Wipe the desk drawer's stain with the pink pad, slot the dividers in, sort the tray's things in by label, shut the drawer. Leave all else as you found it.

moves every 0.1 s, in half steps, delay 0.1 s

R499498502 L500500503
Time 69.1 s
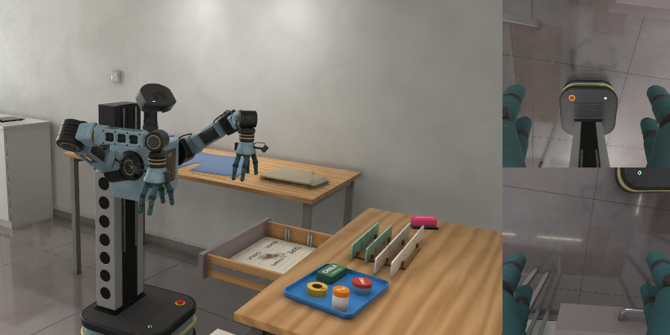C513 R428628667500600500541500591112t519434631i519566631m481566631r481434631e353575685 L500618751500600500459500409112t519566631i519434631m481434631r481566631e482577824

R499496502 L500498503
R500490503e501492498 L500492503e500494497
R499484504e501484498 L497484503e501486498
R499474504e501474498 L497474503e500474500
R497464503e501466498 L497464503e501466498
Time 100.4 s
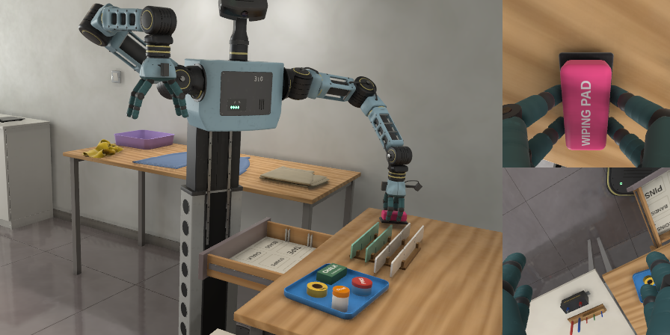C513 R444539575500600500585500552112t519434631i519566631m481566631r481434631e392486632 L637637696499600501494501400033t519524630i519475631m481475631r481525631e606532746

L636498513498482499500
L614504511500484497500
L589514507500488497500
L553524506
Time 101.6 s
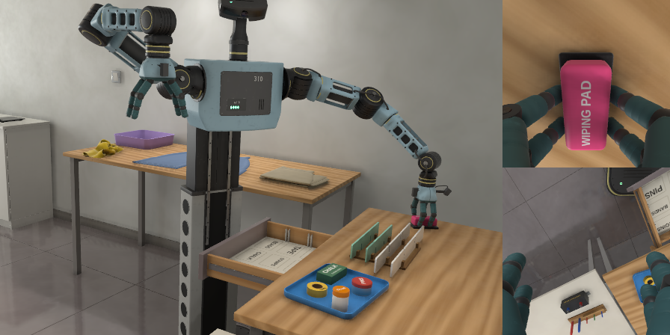C513 R444539575500600500585500552112t519434631i519566631m481566631r481434631e392486632 L663642698500600500506500400035t519525631i519474631m481474631r481526631e610540729

Lt500495499i500509498m500509498r500491498
Lt500501500i500499500m500499500r500501500
Lt500503500i500497500m500497500r500503500
Lt500503500i500497500m500497500r500503500
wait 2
Lt500501500i500499500m500498500r500502500
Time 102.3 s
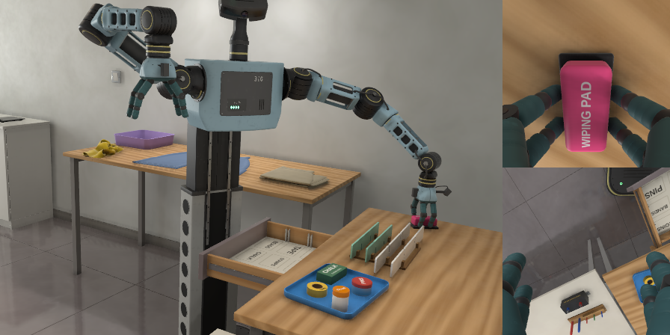C513 R444539575500600500585500552112t519434631i519566631m481566631r481434631e392486632 L663642698500600500506500400041t519528631i519471631m481471631r481529631e610541729

L497492500t500501500
L497470500t500501500i500499500
L496446499500502500500t500501500
L493436489500510500500
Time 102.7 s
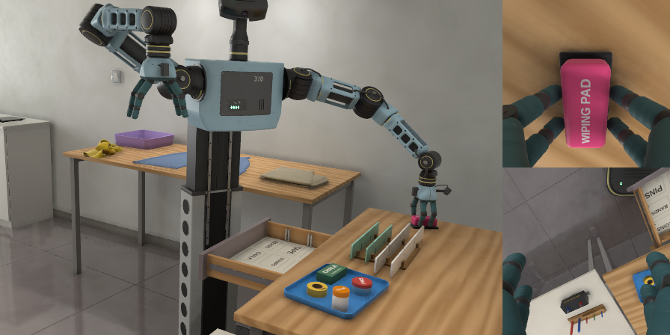C513 R444539575500600500585500552112t519434631i519566631m481566631r481434631e392486632 L663639698500600500505500400043t519529631i519470631m481470631r481530631e610538731

L487442476500522500500
L480460459500534500500
L474474447500544500500
L472484440500548500500
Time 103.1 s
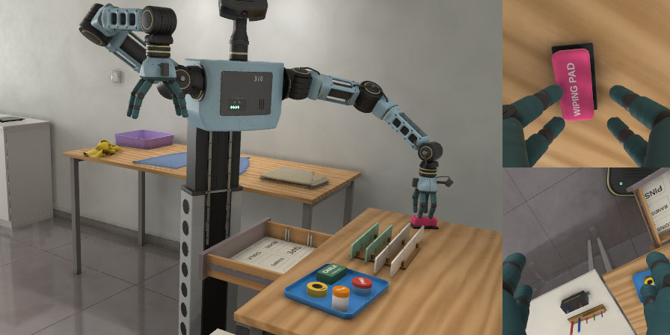C513 R444539575500600500585500552112t519434631i519566631m481566631r481434631e392486632 L660631693500600500490500400043t519530631i519470631m481470631r481530631e610535733

L469486437500550500500
L468488436499552502500
L468488436499552502500
L468490436499552502500
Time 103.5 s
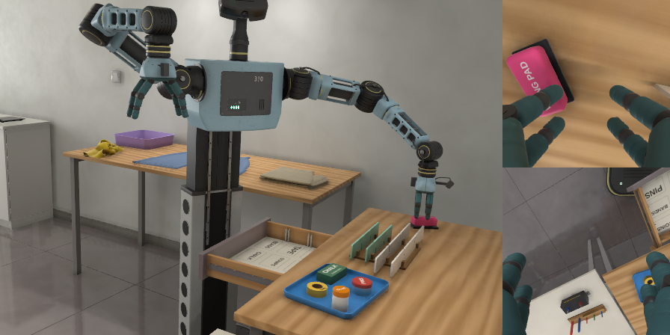C513 R444539575500600500585500552112t519434631i519566631m481566631r481434631e392486632 L656630683500600500463500407043t519530631i519470631m481470631r481530631e610535730

L469490437500552500500
L469492437500552500500
L469492437500552500500e503498466
L469494437500552500500e504498459
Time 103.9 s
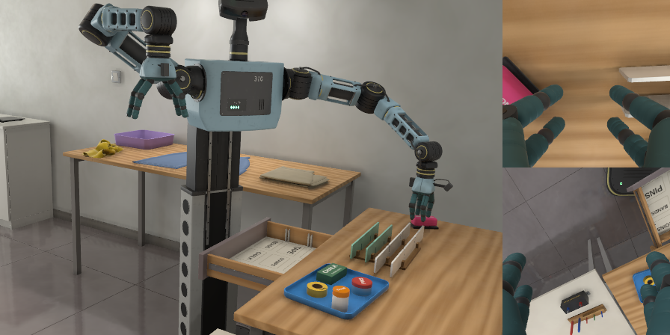C513 R444539575500600500585500552112t519434631i519566631m481566631r481434631e392486632 L651628673500600500439500421043t519530631i519470631m481470631r481530631e611535726

L469494437500552500500
L469494437500550500500
L469496437500550500500
L469498437497550500500
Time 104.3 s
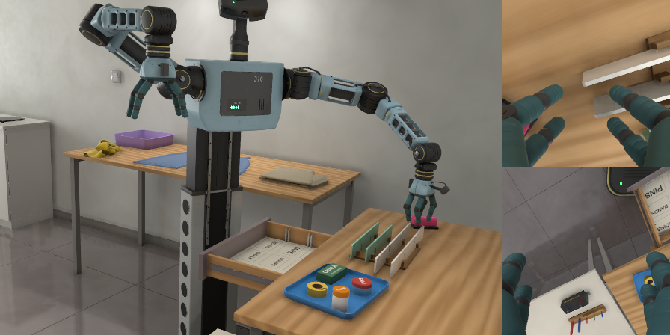C513 R444539575500600500585500552112t519434631i519566631m481566631r481434631e392486632 L646628663500600501419501441043t519530631i519470631m481470631r481530631e611535719

L469498437497552500500
L469500437499552502500
L469498437500552500500
L469498437500552500500
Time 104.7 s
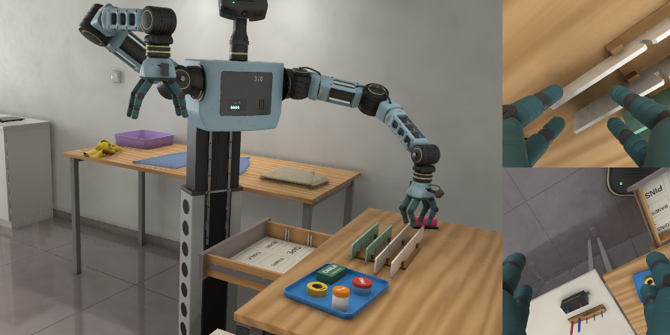C513 R444539575500600500585500552112t519434631i519566631m481566631r481434631e392486632 L642628654500600500407500462043t519530631i519470631m481470631r481530631e611536715

L469498437500552500500
L468498439500552500500
L468500439500552500500
L468500439498552499500
